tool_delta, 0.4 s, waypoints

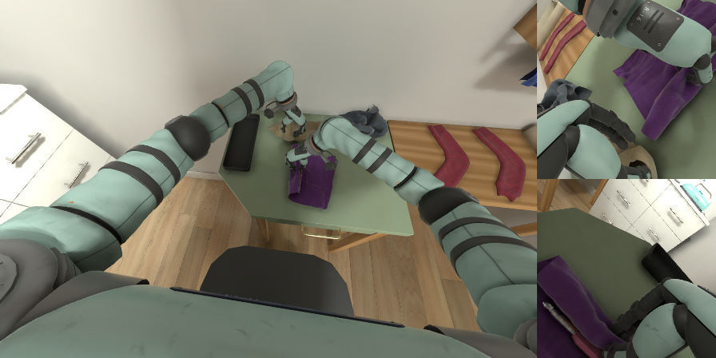R 83 544 330, 7 100 -1, -99 7 13, 10, tips 12 19 105, 18 41 105, 4 42 106. L 67 493 452, -24 96 11, -95 -26 16, 30, tips 13 -18 104, 18 -60 105, 4 -61 105. Base. Camera 1333, -2 88 47, 100 2 0

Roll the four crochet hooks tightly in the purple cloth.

R500500502500500500510t498492500i499503501m500503500 L500500500t500500500i500500500m500501499 B500500500
